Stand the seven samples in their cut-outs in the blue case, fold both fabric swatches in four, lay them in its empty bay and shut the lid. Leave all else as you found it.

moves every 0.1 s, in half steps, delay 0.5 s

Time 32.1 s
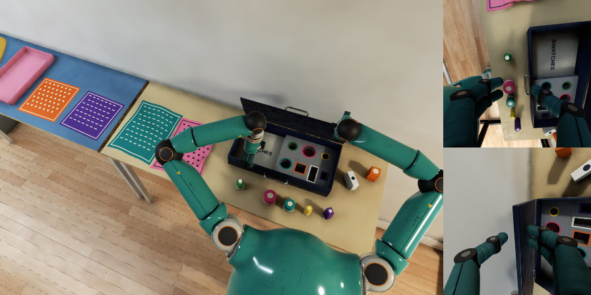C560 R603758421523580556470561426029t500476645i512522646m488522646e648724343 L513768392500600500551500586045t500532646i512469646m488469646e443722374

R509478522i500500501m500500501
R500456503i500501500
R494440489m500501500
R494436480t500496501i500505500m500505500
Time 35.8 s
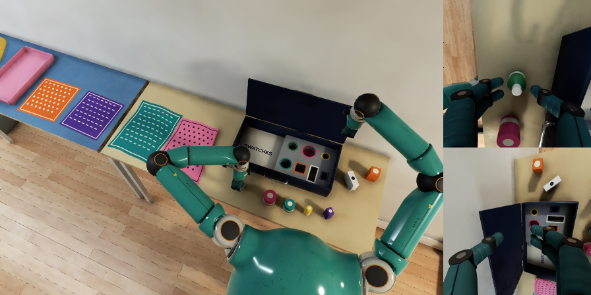C560 R604742412514593535466537414044t500469645i512530647m488530647e644717342 L503817388499600499538501593035t500526646i512474646m488475646e433738373

Lt500490497i500508498m500508498
hold
hold
R504514496496486499500t500502500i500499500m500499500 L499470501
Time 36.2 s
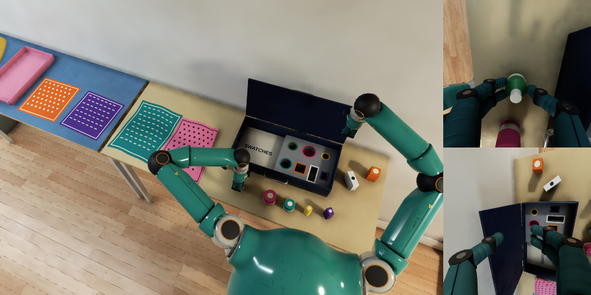C560 R604742412514593535466537414044t500469645i512530647m488530647e644717342 L503819388499600499538501593029t500523645i512477646m488477646e433739373

R510526493490472499500t500505499i500496499m500496499 L499438501
R513532490487466499500t500502500i500498500m500498500 L503414500
R511530488486464497500t500505499i500495499m500495499 L509406505500498500500
R511532491486466497500t500499501i500500501m500500501 L523418519500492500500
R511532491486466497500 L542440532500484500500e539472529
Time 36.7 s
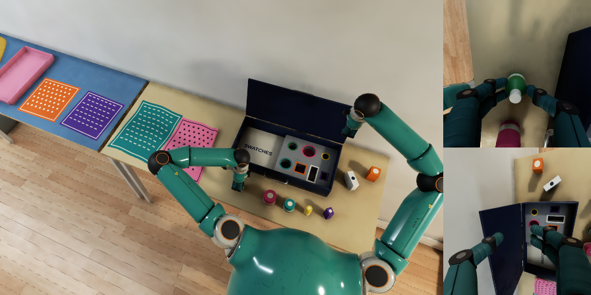C560 R604742412513593535467537413044t500469645i512530647m488530647e645717342 L503819388499600499538501593028t500522645i512477646m488478646e433738372

R511532491487466499500 L562468546500474500500
R511532491487466499500t500499500i500501500 L575488555499466501500
R511532491487466496500 L580498561499464501500
R511532491487466496500 L582498562501464499500
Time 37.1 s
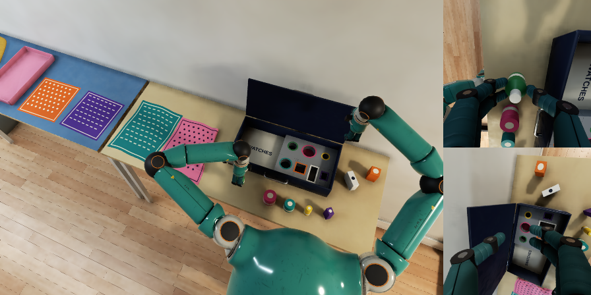C560 R606748409507595529488530405038t500472645i512527646m488528646e648721342 L504802389500600500537500593028t500522645i512477646m488478646e432735370

R510532490487466499500 L582500562501466499500
R510530490487466499500 L583500561501466499500e590496539
R511530491486466497500 L585500562500464500500e591494532
R511532491486466497500 L583500564503464500500
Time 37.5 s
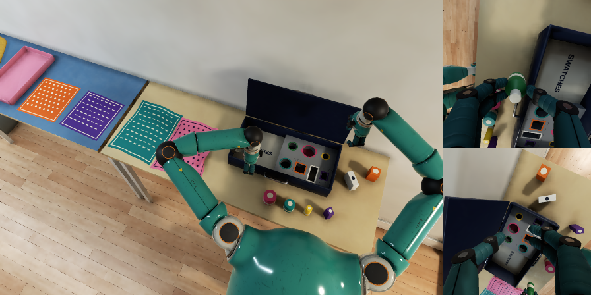C560 R608756407502598520516519403040t500471646i512528647m488528647e652726342 L518794400499600499516502599028t500522645i512477646m488478646e449730382

R510532490487466499500 L582500562503466500500
R510534490489466497500 L580502561501466499500
R510532490491464497500 L579504559501466499500
R510532490496464499500 L572512555503470500500
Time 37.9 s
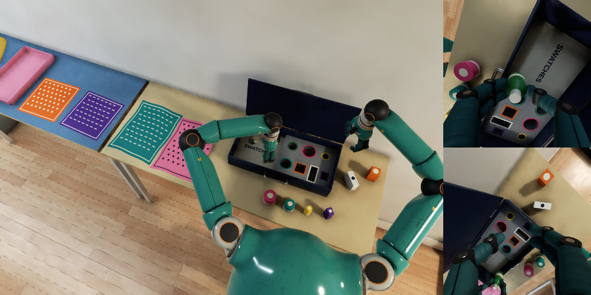C560 R610762405500599512538511408040t500471645i512528647m488528647e653729342 L534794412499600499493501600028t500522645i512477646m488478646e463730389

R511532488500464500500 L556524543503482500500
R511532488500464500500 L537530530
R511532488500464500500 L517520517
R510534490500464500500 L504506504500500500500
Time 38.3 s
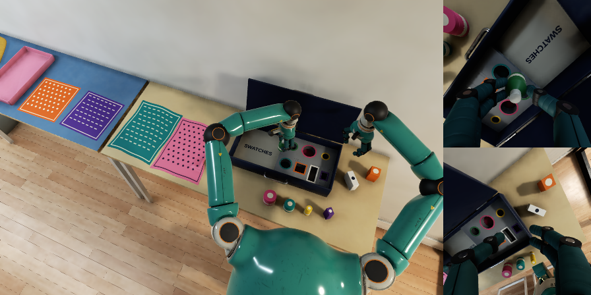C560 R613769403499600502561502421040t500471645i512528647m488528647e654733343 L553794425499600499467501594028t500522645i512477646m488478646e485731395

R511534488500464500500
R511532488500464500500 L500500500501500499500
R510532490500464500500
R510534490500464500500
